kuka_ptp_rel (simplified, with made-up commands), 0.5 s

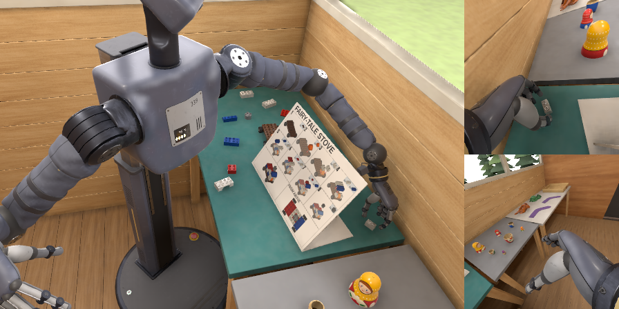R joints -29 38 88 130 -78 98 -142, 259 -441 1142, 30 64 -71, 90 -43 0, 96, tips 15 -12 123, 21 106 124, 4 106 125, -13 107 122, -28 104 102. L joints 53 61 -77 72 102 -29 -7, 589 384 814, -4 -29 -96, -99 13 0, 30, tips 15 -16 124, 15 -78 125, 6 -44 74, -10 -41 66, -21 -39 60. Torso joints 731. Base. Camera 666 -494 1723, -46 59 -67, 76 65 5

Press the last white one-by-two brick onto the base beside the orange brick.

R: PTP_REL {A1 0.00, A2 0.03, A3 -0.05, A4 0.00, A5 -0.03, A6 -0.03, A7 0.02}
L: PTP_REL {A1 -1.33, A2 -1.17, A3 0.63, A4 -1.80, A5 1.09, A6 0.60, A7 -2.03}
L: GRIP(18.9)
L: SET_thumb({thumb_x 0.3, thumb_y -6.0, thumb_z -0.5})
L: SET_index({index_x -0.1, index_y 6.7, index_z -0.5})
L: SET_middle({middle_x 0.0, middle_y 0.7, middle_z -0.8})
